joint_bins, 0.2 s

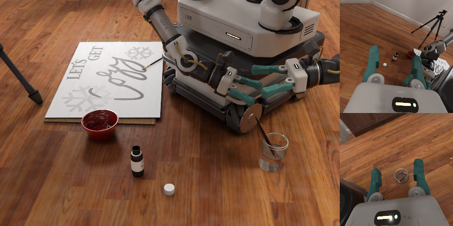R joints -1 79 52 98 -133 -32 -140, 271 267 248, -44 86 -27, 89 46 0, 72. L joints 107 46 45 128 -122 -61 -147, 355 342 353, 80 -59 -13, -59 -81 8, 72. Torso joints 10. Camera 990 768 798, -52 -62 -59, -76 65 -1

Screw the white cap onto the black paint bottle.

128 128 127 127 133 125 137 255 128 128 128 128 128 128 128 255 128
